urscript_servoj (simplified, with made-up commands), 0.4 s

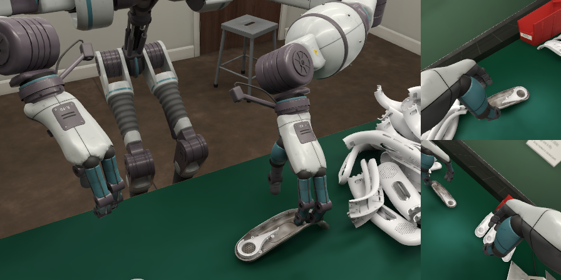R joints -39 112 80 108 81 -60 29, 769 -340 197, -2 1 -100, 97 25 -2, 50, tips 21 22 153, 30 93 155, 6 93 155. L joints 125 31 -92 97 54 -69 75, 858 -5 106, 3 -10 -99, -100 1 -3, 71, tips 21 -12 153, 30 -103 154, 6 -104 155. Torso joints 290. Camera 1297 -396 655, -73 37 -58, 45 90 1
right: servoj([-0.6809, 1.9524, 1.4008, 1.8791, 1.4085, -1.0447, 0.5086])
right: rq_move(147)
right: set_thumb([0.021, 0.022, 0.153])
right: set_index([0.030, 0.093, 0.155])
right: set_middle([0.006, 0.093, 0.155])
left: servoj([2.1872, 0.5427, -1.6139, 1.6953, 0.9472, -1.1960, 1.3079])
left: rq_move(104)
left: set_thumb([0.021, -0.012, 0.153])
left: set_index([0.030, -0.103, 0.154])
left: set_middle([0.006, -0.104, 0.155])
set_torso([0.290])

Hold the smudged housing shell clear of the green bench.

right: servoj([-0.6793, 1.9481, 1.3993, 1.8874, 1.3949, -1.0413, 0.5003])
right: set_index([0.030, 0.093, 0.154])
left: set_middle([0.006, -0.103, 0.155])
